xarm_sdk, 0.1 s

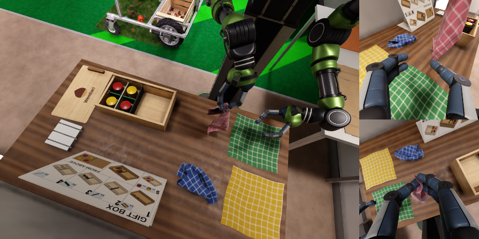R 437 -89 305, 54 -10 -83, -26 -97 -6, 0, tips 0 -5 146, 12 4 147, -12 7 147. L 405 107 201, 54 -70 -47, -81 -59 -5, 45, tips 0 32 145, 12 -30 146, -12 -30 146. Base. Camera 777 -179 813, -41 -8 -91, -34 94 7
right.set_servo_cartesian([436.6, -88.8, 305.4, -176.2, -33.2, -16.9])
right.set_gripper_position(0)
right.move_thumb(0.0, -5.3, 146.1)
right.move_index(11.5, 4.0, 147.3)
right.move_middle(-11.5, 6.6, 146.9)
left.set_servo_cartesian([404.7, 106.9, 200.9, -174.3, -61.7, -58.8])
left.set_gripper_position(301)
left.move_thumb(0.0, 31.5, 145.4)
left.move_index(11.5, -30.2, 146.3)
left.move_middle(-11.5, -30.3, 146.4)
base.move(0.0, 0.0, 0.0)

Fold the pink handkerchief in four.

right.set_servo_cartesian([438.6, -75.1, 342.4, -174.5, -37.4, -13.4])
right.move_thumb(0.0, 12.2, 137.2)
right.move_index(11.5, -10.3, 140.7)
right.move_middle(-11.5, -6.3, 141.1)
left.set_servo_cartesian([404.7, 106.9, 200.8, -174.3, -61.7, -58.8])
left.set_gripper_position(303)
left.move_thumb(0.0, 31.7, 145.4)
left.move_index(11.5, -30.4, 146.3)
left.move_middle(-11.5, -30.4, 146.3)
base.move(0.0, 0.1, 0.0)
